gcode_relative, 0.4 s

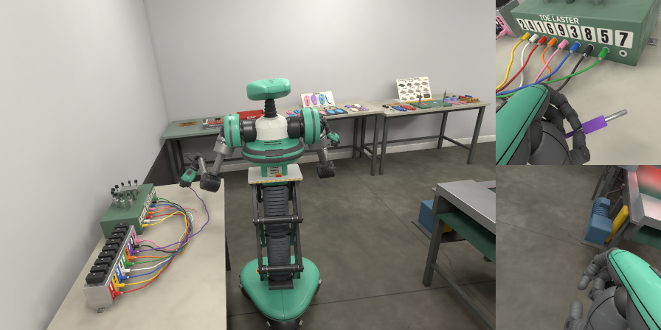R 376 -407 1034, 32 9 -94, -6 -99 -12, 7, tips 18 31 106, 18 63 108, 6 43 74, -10 40 66, -22 39 60. L 217 576 890, 25 26 -93, 83 -55 7, 0, tips 18 -37 106, 19 -54 108, 7 -45 63, -10 -43 56, -22 -42 51. Base. Camera -1492 62 1766, 91 5 -40, 1 -100 -9

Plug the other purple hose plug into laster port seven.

T1 G91 G1 X0.0 Y0.0 Z0.0 A0.0 B0.0 C0.0 S7.5
T2 G91 G1 X-14.1 Y48.5 Z-5.6 A-0.9 B-0.9 C15.8 S0.3
T2 M100 (thumb) 1.1 0.0 1.0
T2 M100 (index) 0.3 0.0 0.0
